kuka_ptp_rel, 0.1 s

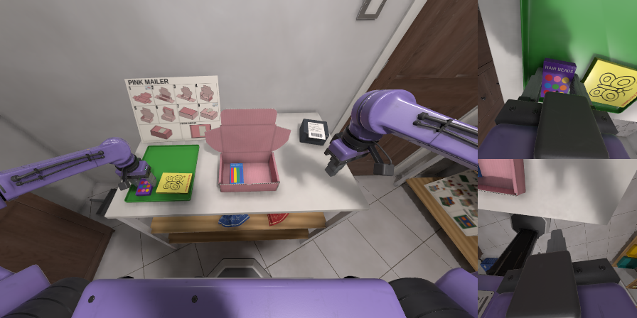R joints 141 72 54 126 -33 -114 67, 392 -278 213, 0 0 -100, 34 -94 0, 0. L joints 127 70 33 107 -63 -78 55, 457 389 21, 0 0 -100, 6 -100 0, 54. Torso joints 701. Base. Head 0 52. Camera 125 0 610, 61 0 -79, 0 -100 0

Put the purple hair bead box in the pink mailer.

L: PTP_REL {A1 4.39, A2 0.52, A3 0.00, A4 0.45, A5 3.73, A6 -5.09, A7 1.58}
L: GRIP(48.8)
